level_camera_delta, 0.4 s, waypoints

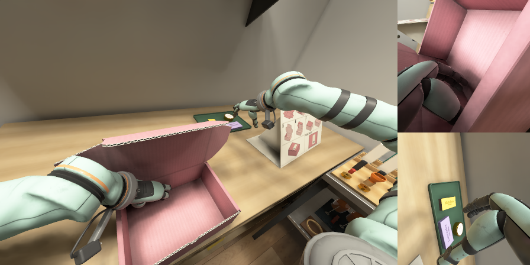R 219 239 438, 34 87 36, -72 0 69, 78, tips 13 -6 104, 17 84 105, 3 85 105. L -69 372 174, -13 96 26, -91 -1 -41, 46, tips 12 -10 104, 18 -69 105, 3 -69 105. Base. Head -32 22. Camera 389, 9 60 80, 99 -16 0

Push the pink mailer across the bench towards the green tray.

R499505518501503499500t500500500i500501500m500500500 L525484513514505502501t500500500i500501500m500500500 B500500500
